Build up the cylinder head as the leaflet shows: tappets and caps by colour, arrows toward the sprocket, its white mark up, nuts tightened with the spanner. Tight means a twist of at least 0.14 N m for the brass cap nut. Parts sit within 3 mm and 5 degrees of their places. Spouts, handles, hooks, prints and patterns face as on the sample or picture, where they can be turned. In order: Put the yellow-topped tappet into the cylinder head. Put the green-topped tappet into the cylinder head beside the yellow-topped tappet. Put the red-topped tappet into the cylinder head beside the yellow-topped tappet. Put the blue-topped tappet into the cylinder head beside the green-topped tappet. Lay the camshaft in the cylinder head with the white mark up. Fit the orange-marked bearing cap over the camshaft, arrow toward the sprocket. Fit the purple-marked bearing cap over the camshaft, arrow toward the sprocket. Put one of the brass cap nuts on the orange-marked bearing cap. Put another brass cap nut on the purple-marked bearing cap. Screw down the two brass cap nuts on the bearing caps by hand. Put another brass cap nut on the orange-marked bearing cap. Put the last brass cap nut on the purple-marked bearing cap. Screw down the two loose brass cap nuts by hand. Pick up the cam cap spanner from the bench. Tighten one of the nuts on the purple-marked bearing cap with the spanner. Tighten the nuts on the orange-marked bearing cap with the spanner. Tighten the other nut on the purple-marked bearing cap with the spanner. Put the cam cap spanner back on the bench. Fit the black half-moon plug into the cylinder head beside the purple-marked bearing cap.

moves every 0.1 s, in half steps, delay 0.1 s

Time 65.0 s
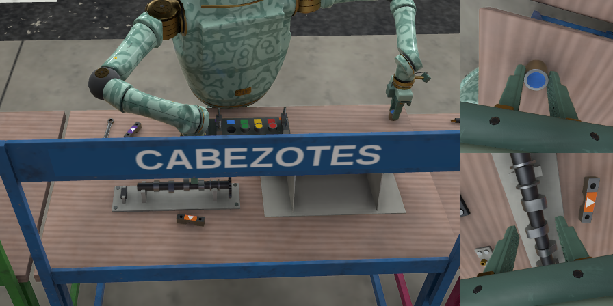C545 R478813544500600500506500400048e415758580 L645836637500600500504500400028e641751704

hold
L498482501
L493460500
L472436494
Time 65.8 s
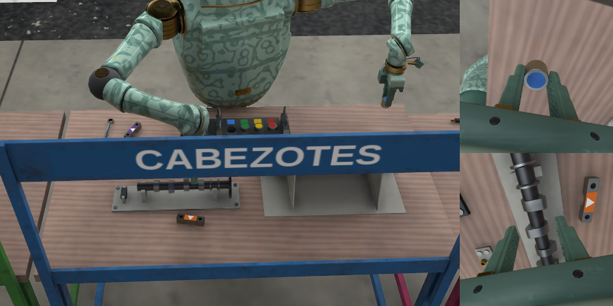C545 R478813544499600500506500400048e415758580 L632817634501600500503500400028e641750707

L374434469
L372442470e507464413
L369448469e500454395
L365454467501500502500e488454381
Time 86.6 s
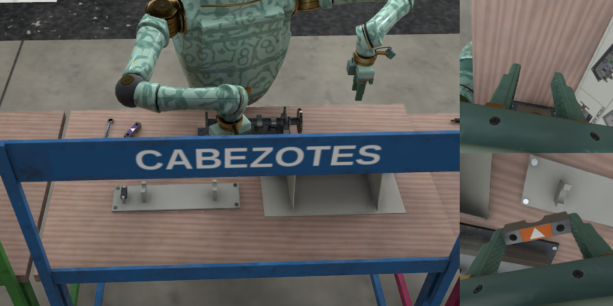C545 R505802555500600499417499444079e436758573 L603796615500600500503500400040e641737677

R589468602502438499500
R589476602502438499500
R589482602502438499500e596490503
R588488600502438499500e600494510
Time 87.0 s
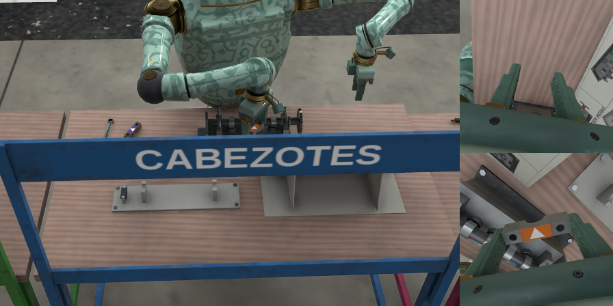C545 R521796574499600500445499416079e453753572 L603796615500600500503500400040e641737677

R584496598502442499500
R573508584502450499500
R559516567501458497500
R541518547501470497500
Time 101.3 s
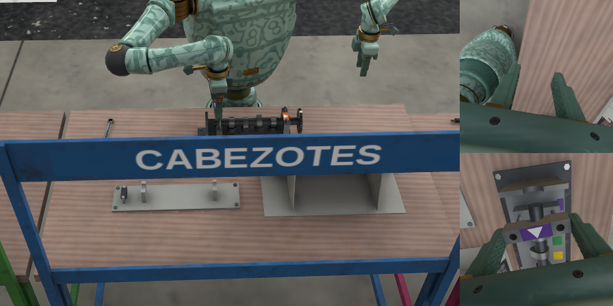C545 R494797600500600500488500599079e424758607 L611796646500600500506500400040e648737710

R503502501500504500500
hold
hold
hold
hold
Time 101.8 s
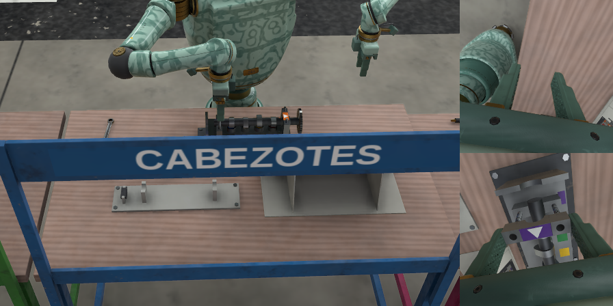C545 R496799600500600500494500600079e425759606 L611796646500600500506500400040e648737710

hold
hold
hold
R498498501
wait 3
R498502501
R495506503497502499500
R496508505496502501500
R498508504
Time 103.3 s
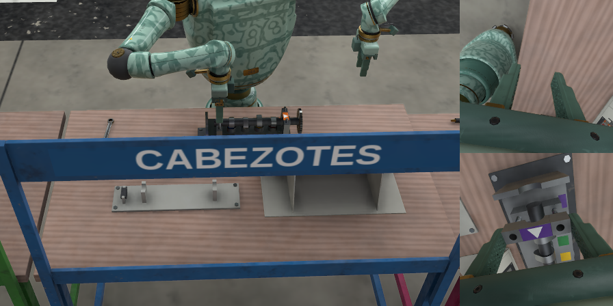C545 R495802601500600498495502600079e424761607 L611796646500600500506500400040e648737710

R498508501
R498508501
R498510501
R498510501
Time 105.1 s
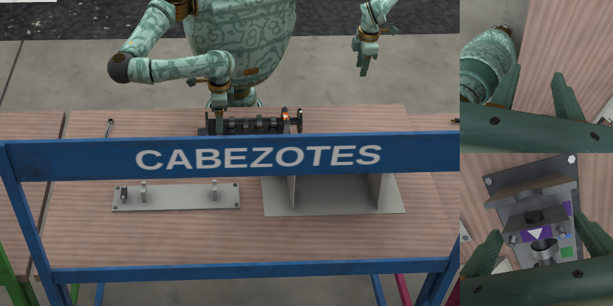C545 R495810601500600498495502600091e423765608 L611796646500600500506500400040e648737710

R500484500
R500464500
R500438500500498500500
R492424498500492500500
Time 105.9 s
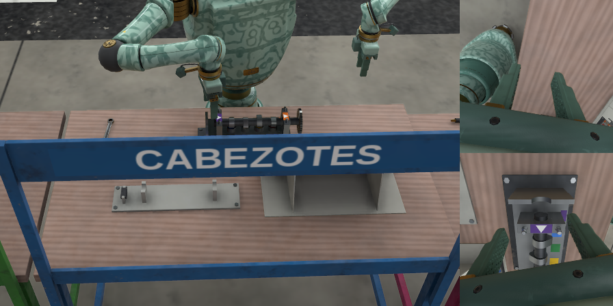C545 R488796598501600499472501596076e418756610 L611796647500600500506500400040e648737710

R418550475500420500472
R420556477500420500500
R420560477499420498500
R418566475500418500500
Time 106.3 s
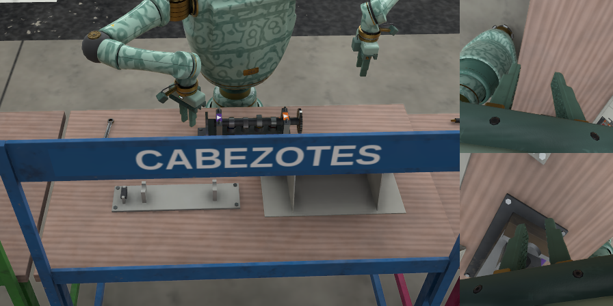C545 R469807592501600500419501558023e404755620 L611796647500600500506500400040e648737710

R421566475498422501500
R427566477498426501500
R436558480499436498500
R446548483499446498500
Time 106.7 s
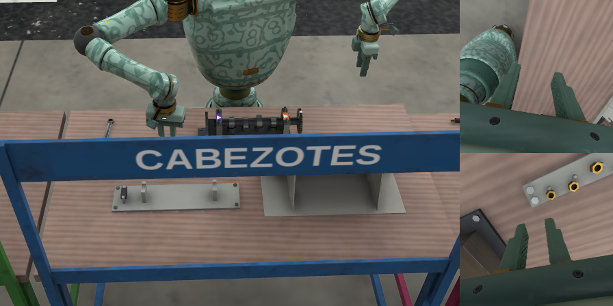C545 R453821587500600501400500507023e396756629 L611796646500600500506500400040e648737710

R462534489498462501500
R477520494498476501500
R491508497500488500500
R497502499500496500500
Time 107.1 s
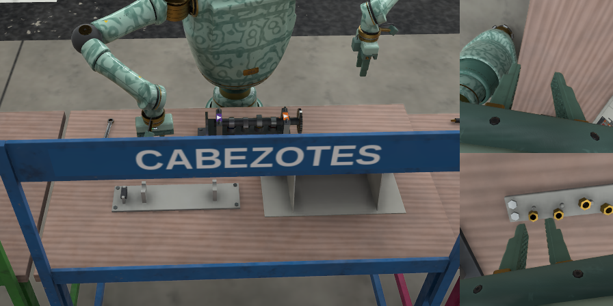C545 R446828584500600500401500483023e394756632 L611796646500600500506500400040e648737710

hold
hold
hold
R501504502500506500500
R503512501500514500500
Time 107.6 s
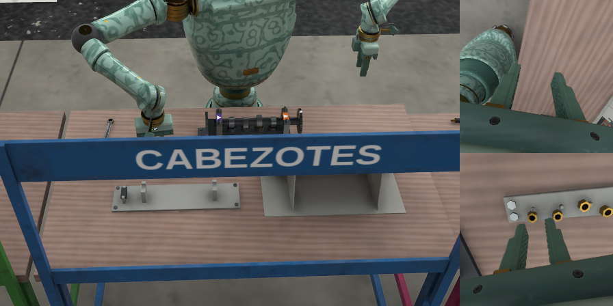C545 R446828584500600500402500481023e394756632 L611796646500600500506500400040e648737710

R506522498500522500500
R506528498498526501500
R504528499498518501500
R503524501500508500500
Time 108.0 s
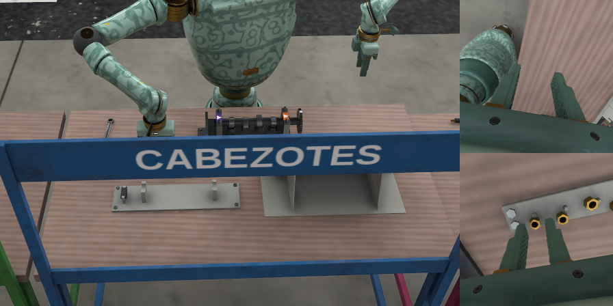C545 R447833584500600500400500497023e395758630 L611796646500600500506500400040e648737710

R501514502
hold
hold
R498500501500500500486
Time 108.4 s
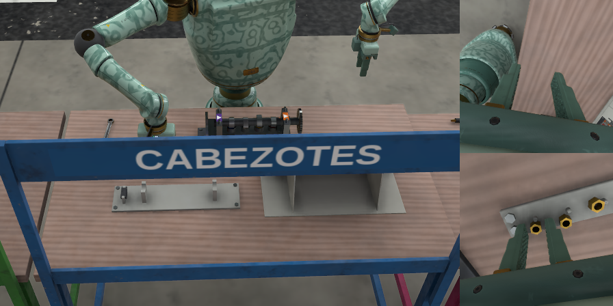C545 R447835584500600500400500499023e396759630 L611796646500600500506500400040e648737710

hold
hold
R500500500
R500500500500500500497
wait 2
R500482500
R503460501
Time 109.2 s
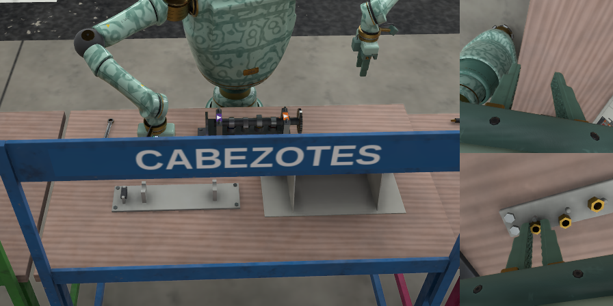C545 R447835584500600500400500499012e396759630 L611796647500600500506500400040e648737710

R517430503
R534408508
R562398517e516478477
R588398523e533478456
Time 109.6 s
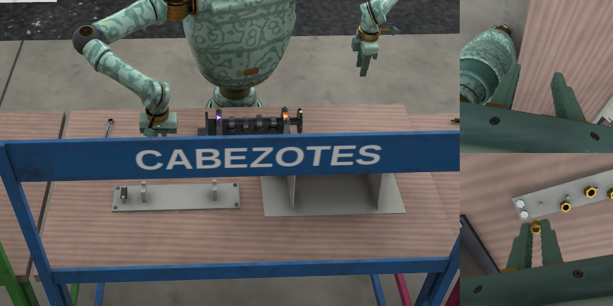C545 R451822585500600500400500499012e395756630 L611796646500600500506500400040e648737710

R608408529
R619424531
R628436533
R630448536
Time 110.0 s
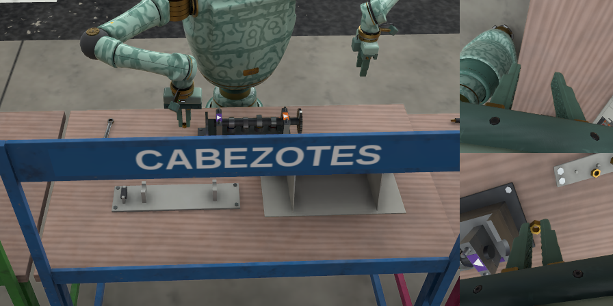C545 R468805590500600499400500499012e405752619 L611796647500600500506500400040e648737710

R635458537
R637466536
R640478537
R638488538500500500500
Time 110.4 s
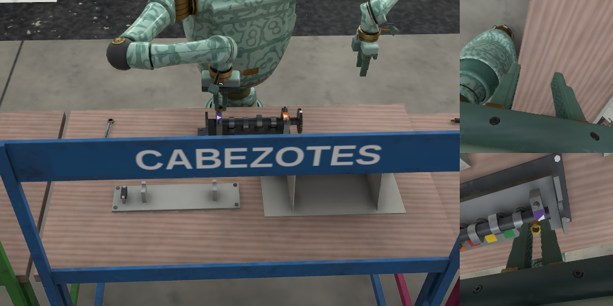C545 R500794598500600500400500499012e428750604 L611796646500600500506500400040e648737710

R638500538
R635512537
R623526533
R607534527
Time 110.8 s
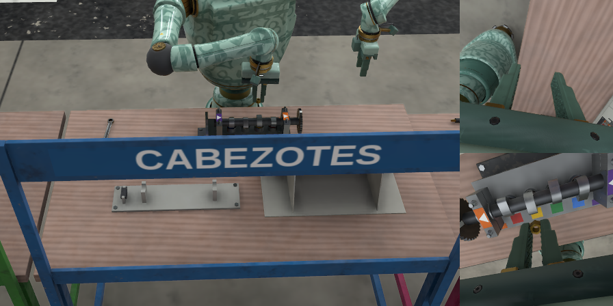C545 R528793606499600500400499499012e458750598 L611796646500600500506500400040e648737709

R577532521
R547524512
R522514504
hold
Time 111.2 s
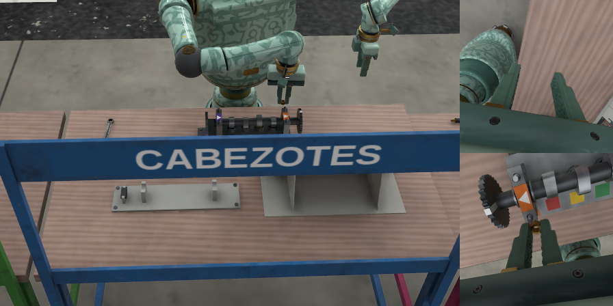C545 R546799611499600500400499499012e475753600 L611796646500600500506500400040e648737710

hold
hold
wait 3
R500502500
R501506497
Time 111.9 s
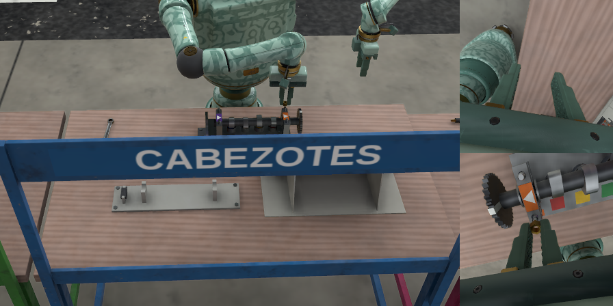C545 R547800611500600500400500499012e476754600 L611796646500600500506500400040e648737710

R501508497
R502508499
R501508502
R498510501
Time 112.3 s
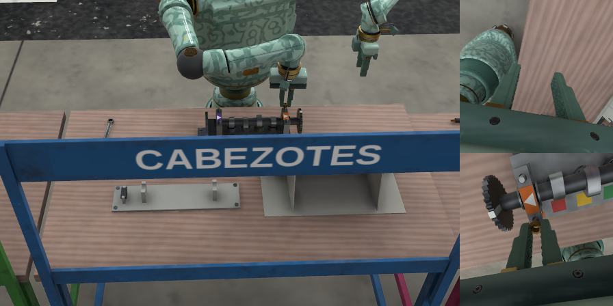C545 R547802610500600500400500499012e476755600 L611796646500600500506500400040e648737710

R498510501
R500510500
R500508500e499512503
R498508501
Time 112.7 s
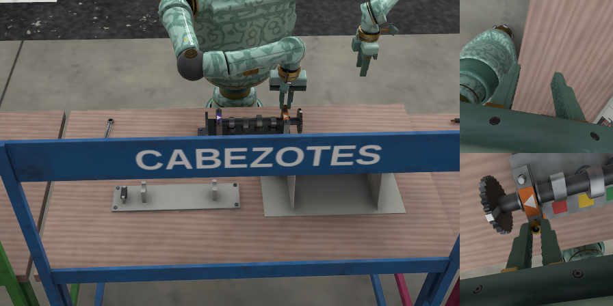C545 R547804610500600500400500499012e476756601 L611796646500600500506500400040e648737710

R500504500
hold
hold
R500506500498548501500
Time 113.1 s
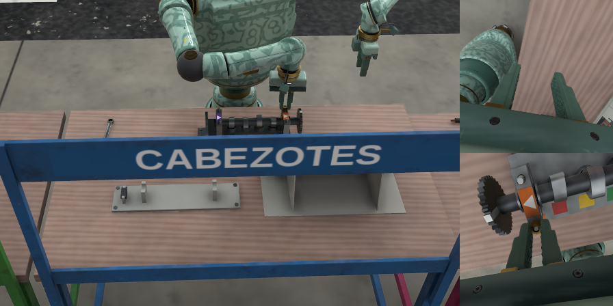C545 R547804610500600500400500499012e476757601 L611796647500600500506500400040e648737710

R500506500498596501500
R500506500499618503500
R498506501499620503500e502518503
R498506501499618503500e501506502
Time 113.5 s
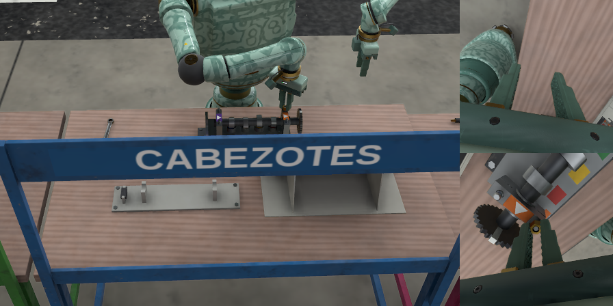C545 R547804610500600500420501560012e476761602 L611796647500600500506500400040e648737710

R498506501499612503500e500500500
R497506502499572503500
R497506502501528502508
R497506502501506502500
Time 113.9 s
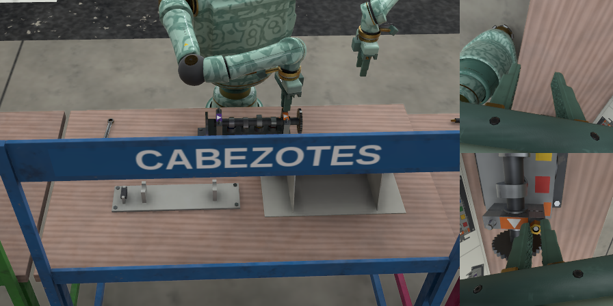C545 R547804610501600499471501596012e476762602 L611796646500600500506500400040e648737710

hold
hold
hold
hold
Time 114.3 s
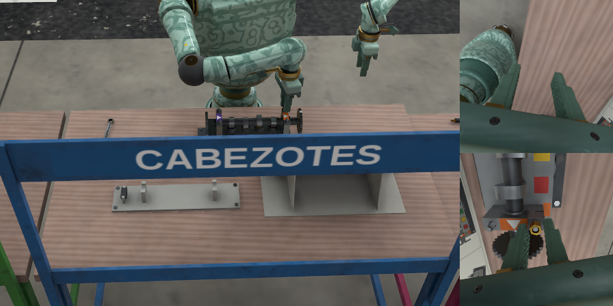C545 R547805610500600500472500596020e476762602 L611796646500600500506500400040e648737710

R498498501
hold
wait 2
R500482500 L491500497500488500480
R498460501 L482500491500474500500
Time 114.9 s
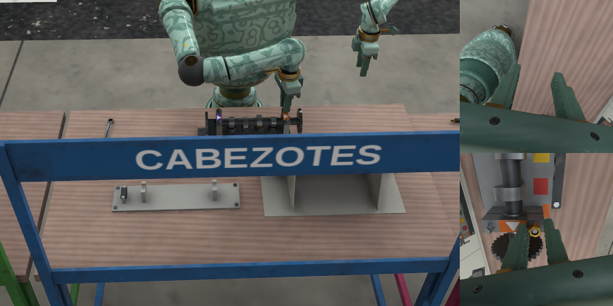C545 R547805610500600500472500596020e476762602 L611796646500600500506500400040e648737710

R486434497500496500500 L467500483500452500500
R466420492500490500503 L456500477500434500500
R426434482500478500500 L445500472500422500500
R387464474502466499500 L441498469500416500500
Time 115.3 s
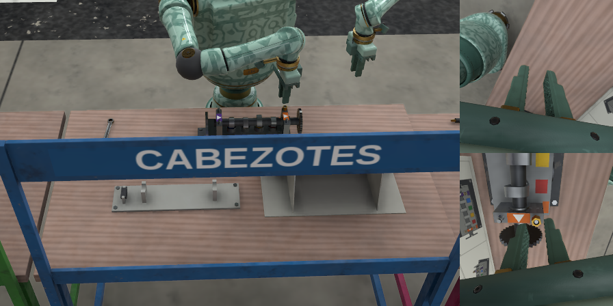C545 R545795610500600499470501595021e474754600 L606796644500600500531500405020e647737703

R364492468502460499500 L439496466502410499500
R361510468501458502500 L439496466502410499500
R362522469501456502500 L440498468500410500500
R365528470501458502500 L441498469498410501500
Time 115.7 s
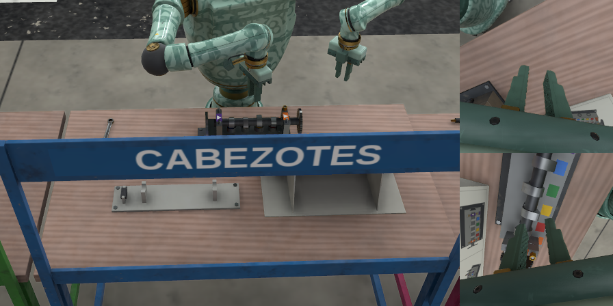C545 R518790603501600500445501583023e447750599 L592796636500600501585500447020e643738689

R365534470500458500500 L441498469500412500500
R362540469500458500500 L440498468500410500500
R367544470500460500500 L440498468499412498500
R369548469501460502500 L440498468499410498500
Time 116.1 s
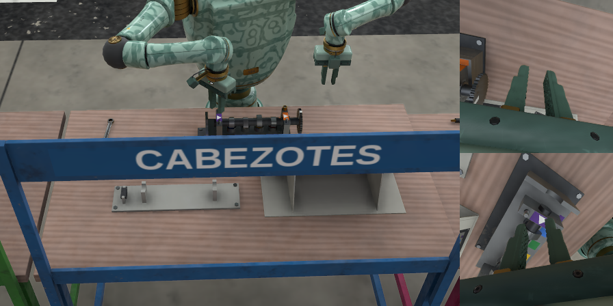C545 R490797596501600500422501562023e419751609 L580796629500600501600500510020e636741676

R372552470501462502500 L440498468500410500500
R373556472500462500500 L441500469500410500500
R376562472499462498500 L440500468500410500500
R382566475498464501500 L440502468500412500500
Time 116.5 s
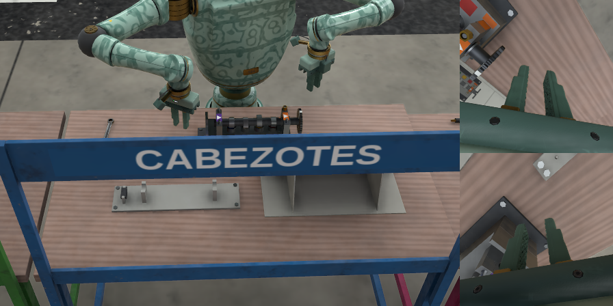C545 R462808590500600501407500537023e399752625 L567796622500600500573500569020e627744664

R400570480498470501500 L442504467500412500500
R421570483498476501500 L443506468499412498500
R452558489498484501500 L447512471499418498500
R475542495 L451516473500426500500
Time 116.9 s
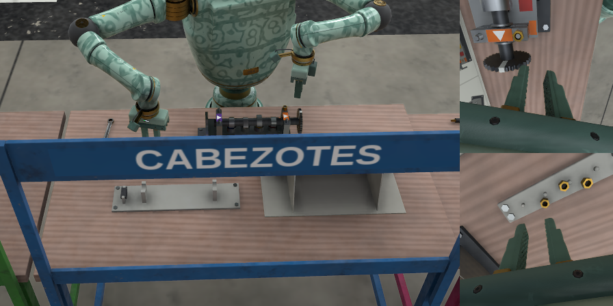C545 R441822585500600501401500516023e392753635 L554796615500600500517500599020e616748654

R492522498 L466522482500448500500
L482522491498468501500
L492514498498486501500
R503498501500498500500 L497504499
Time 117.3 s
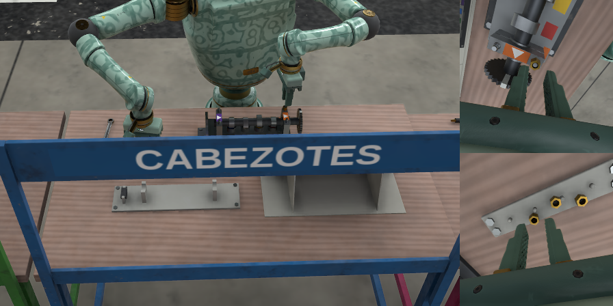C545 R438828584500600500401500512023e391754636 L546801611500600501476499597020e608754650

hold
R500498500500500500500 L500500500500500500500
hold
hold
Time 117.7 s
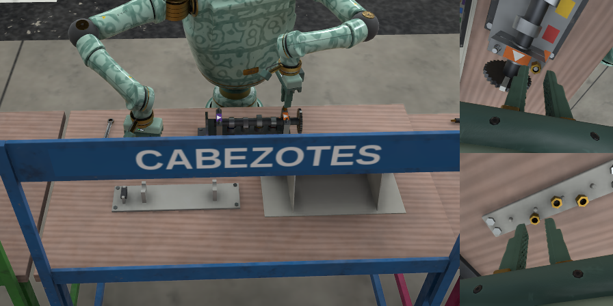C545 R438828584500600500401500512023e392754635 L546801611500600500474500597020e608754650

R501508502500496500500
R501518502500494500500
R504526502500492500500
R504530502500492500500
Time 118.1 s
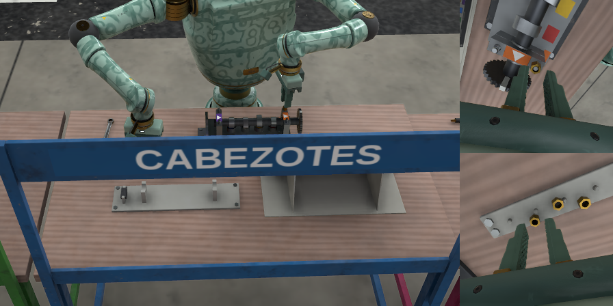C545 R438831584500600500400500509023e392754635 L546801611500600500474500597020e608754650

R501530502500494500500
R500522500
R498512501
R499504503
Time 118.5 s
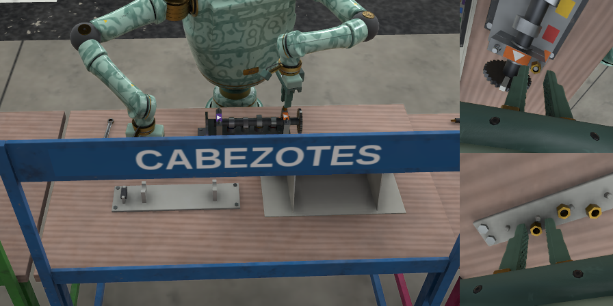C545 R438836584500600501400500505023e393756634 L546801611500600500474500597020e608754650

hold
R501500502500500500486
hold
hold
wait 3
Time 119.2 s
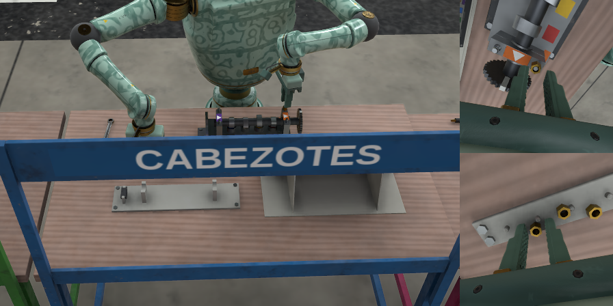C545 R438836584500600500400500506023e393756634 L546801611500600500474500597020e608754650

hold
hold
R500482500 L498508501499502498500
R503462501500496500500 L497518499
R511442502500478500500 L497522499
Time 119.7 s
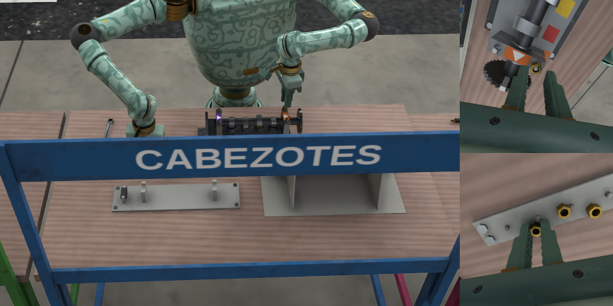C545 R439835584500600500400500505012e393756634 L546802611500600500475500597020e607755650

R525432505500456500500 L499520498
R539432505500434500500 L500512500
R548438507502420499500 L501504502500500500488
R550446507502414499500
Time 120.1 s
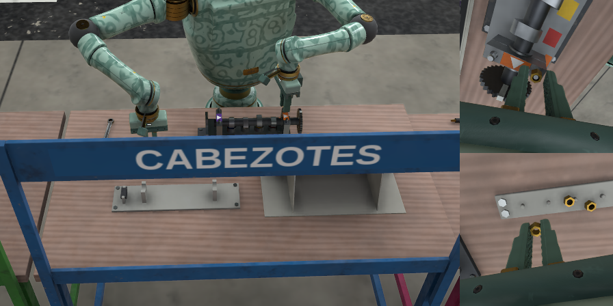C545 R443822585500600500403499477012e392753634 L545806610500600500475500597020e607757650

R552454509501414497500e518486473
R552458509501414497500
R550462507501414497500
R550466507500412500500
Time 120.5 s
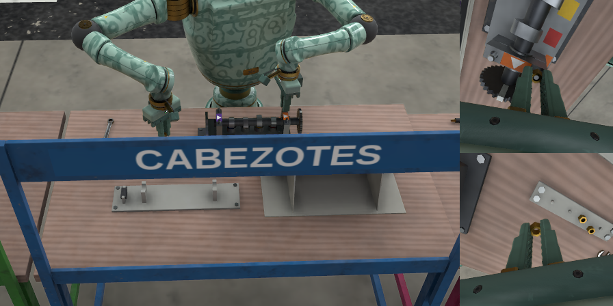C545 R453813586500600500430500429012e396751629 L545806610500600500475500597012e607757650

R552468509500412500500
R552470509502412499500
R550472507501412497500
R550474507501412497500
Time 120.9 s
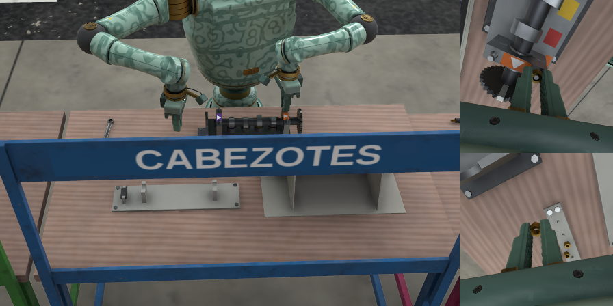C545 R465806588499600500494500400012e401749622 L545806610500600500475500597012e607757650

R549476508502414499500
R550478510500414500500
R549480508499414498500
R550484507501414497500
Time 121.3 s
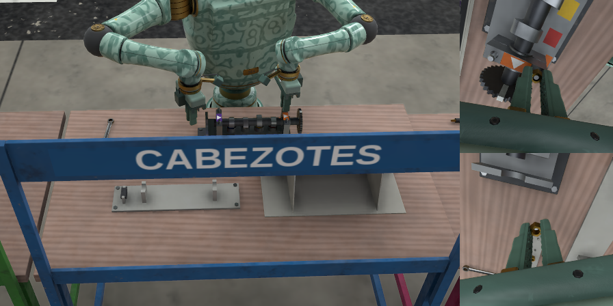C545 R474801589500600500549501413012e409746616 L545806610500600500475500597012e607757650

R550486507501414497500
R552490509500414500500
R550492510500414500500
R547500509501418497500
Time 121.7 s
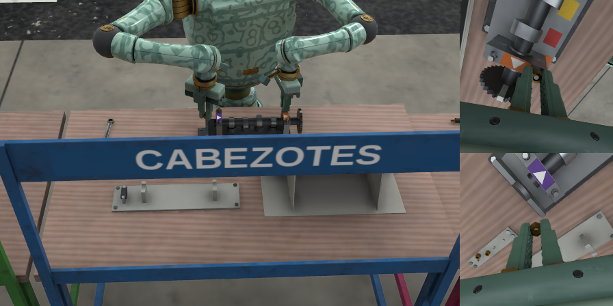C545 R486798591500600500594500466012e417743610 L545806610500600500475500597012e607757650

R540510507501426497500
R529518504500448500500
R518522505500470500500
R507516503
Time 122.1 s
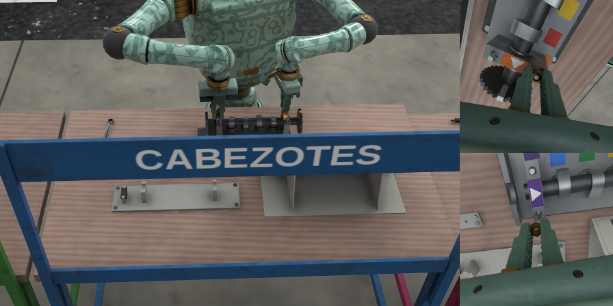C545 R495800592500600500599500517012e424742606 L545806610500600500475500597012e607757650

R501504502499496498500
hold
R499498503
hold
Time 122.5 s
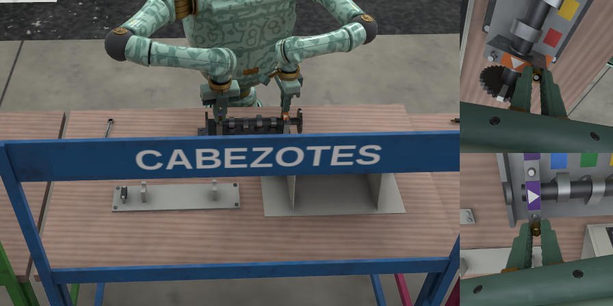C545 R495802592500600500597500523012e425743606 L545806610500600500475500597012e607757650

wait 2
R499500503
R499504506
R497508507
R497508507
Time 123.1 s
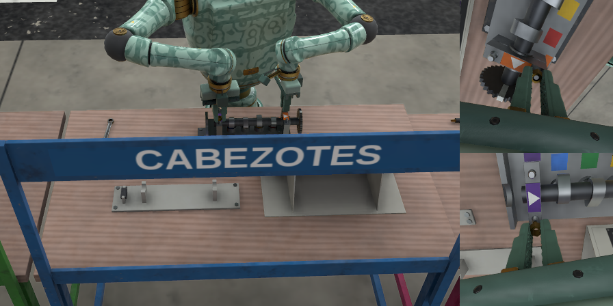C545 R495802593500600500597500522012e424743606 L545806610500600500475500597012e607757650

R499508503
R500508500
R500510500
R500510500
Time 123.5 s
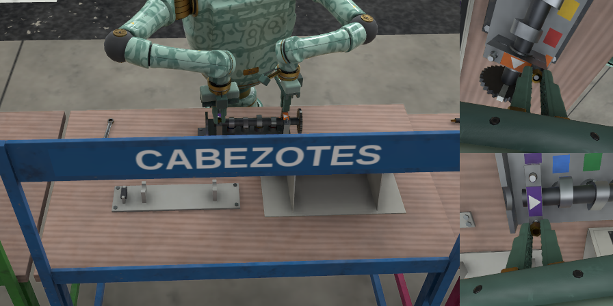C545 R495804593500600500597500522012e424744606 L545806610500600500475500597012e607757650

R500508500
hold
hold
R500504500500548500500 L499500503500546500500
R500504500499598503500 L499500503501590502500
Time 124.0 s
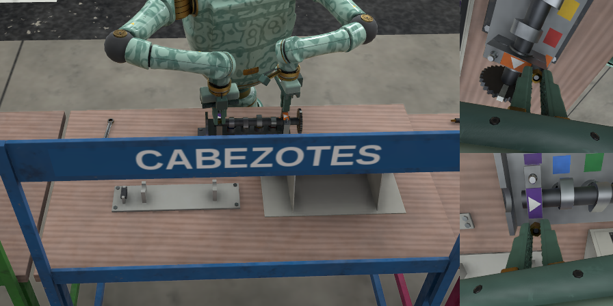C545 R495805593500600500597500522012e424745606 L545806610500600500475501597012e607757650

R500504500499618503500 L499500503501608502500
R500504500499618503500 L499500503501610502500
R502504499499620503500 L498500501501612502500
R502504499499622503500 L498500501501612502500
